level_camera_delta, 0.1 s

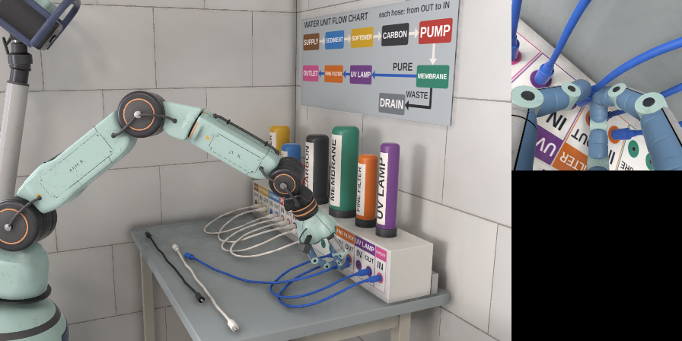R 190 464 1170, 48 87 11, -52 18 83, 3, tips 0 -15 144, 2 3 143, -7 6 145. Base. Camera 523, 0 20 98, 100 0 0

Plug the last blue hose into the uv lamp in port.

R503501500502506501519t500522487i478485479m528481475 B500500500
